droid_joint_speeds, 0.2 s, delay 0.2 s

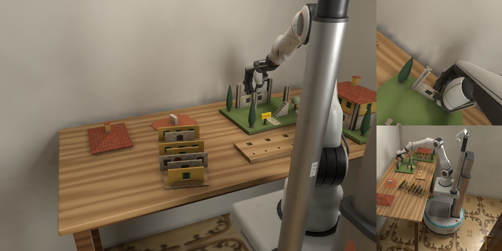R joints 24 22 96 31 34 -66, 717 -196 78, 10 0 -100, 99 7 10, 9, tips 21 51 177, 34 81 178, 9 81 178, -14 58 87, -31 55 80. Torso joints 374. Base. Camera -460 531 621, 84 -29 -46, -34 -94 -3

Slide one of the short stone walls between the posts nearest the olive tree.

[-0.01, -0.11, -0.10, -0.27, 0.19, 0.20, 0.93, 0.000, 0.000, 0.000, 0.000, 0.005, 0.000, 0.000, 0.000, 0.000, 0.000, 0.000, 0.012, 0.000, 0.000, 0.000, 0.000, 0.000, 0.000, 0.00]
